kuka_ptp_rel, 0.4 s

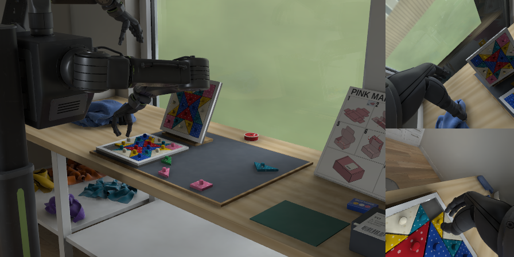R joints 84 17 -105 99 106 -43 -43, 382 87 68, 0 0 -100, -38 92 0, 22, tips 12 22 105, 20 56 105, 5 57 105, -9 34 55, -18 33 50. L joints 139 50 -121 108 91 -67 56, 529 210 364, 0 0 -100, -100 0 0, 81, tips 13 10 103, 18 -89 104, 3 -90 105, -11 -90 102, -24 -88 86. Torso joints 671. Base. Camera -681 -1322 624, 68 68 -29, 71 -71 0

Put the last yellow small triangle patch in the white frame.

R: PTP_REL {A1 -1.12, A2 -0.56, A3 -2.92, A4 -1.23, A5 -1.10, A6 3.56, A7 0.59}
R: GRIP(18.7)
R: SET_thumb({thumb_x 0.0, thumb_y 3.2, thumb_z 0.0})
R: SET_index({index_x 0.1, index_y -2.8, index_z -0.1})
R: SET_middle({middle_x 0.0, middle_y -3.7, middle_z 0.0})
R: SET_little({little_x -0.5, little_y 0.3, little_z 1.1})
L: PTP_REL {A1 0.06, A2 -0.03, A3 0.05, A4 -0.10, A5 0.11, A6 -0.08, A7 -0.09}
SET_torso({t1 -0.9})
